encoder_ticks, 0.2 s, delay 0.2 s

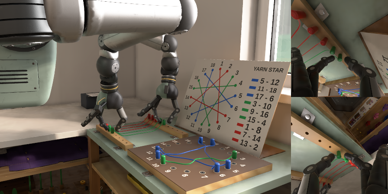R joints 95 -10 -100 107 -68 -10 63, 333 188 45, 10 25 -96, -80 59 7, 24, tips 0 -22 145, 23 100 131, 0 20 146, -23 102 129. L joints 106 33 -124 82 -66 32 -73, 560 221 44, -20 -18 -96, 84 -54 -7, 24, tips 0 22 145, 23 -100 131, 0 -20 147, -23 -100 132. Torso joints 665. Base. Camera 98 -721 313, 37 91 -17, 93 -37 0
3129,1933,911,3267,1276,1932,2767,24,0,-22,145,23,100,131,0,20,146,-23,102,129,3249,2420,637,2981,1298,2412,1215,24,0,22,145,23,-100,131,0,-20,147,-23,-100,132,665,0,0,2048

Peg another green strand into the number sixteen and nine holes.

3130,1936,911,3269,1276,1932,2766,18,0,-18,145,23,103,129,0,17,146,-23,102,130,3248,2418,637,2979,1298,2412,1215,18,0,19,145,23,-103,129,0,-15,146,-23,-103,129,665,0,0,2048
